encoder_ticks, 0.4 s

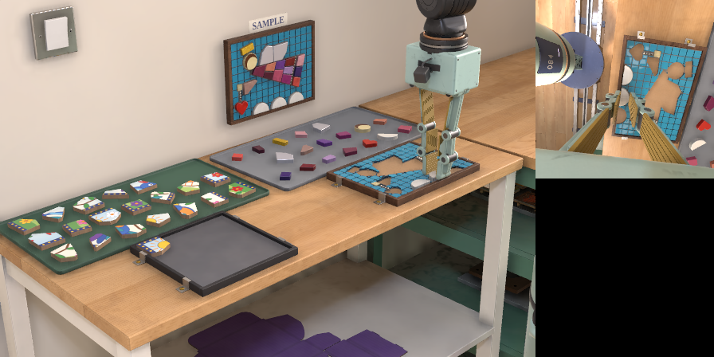R joints 9 16 144 0 20 -100, 451 -65 42, 0 0 -100, 100 2 0, 21. Torso joints 28. Camera -598 1236 723, 71 -58 -39, -64 -76 -2
2149,2232,3687,2052,2273,905,21,28

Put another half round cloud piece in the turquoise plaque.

2149,2235,3689,2051,2268,902,18,28
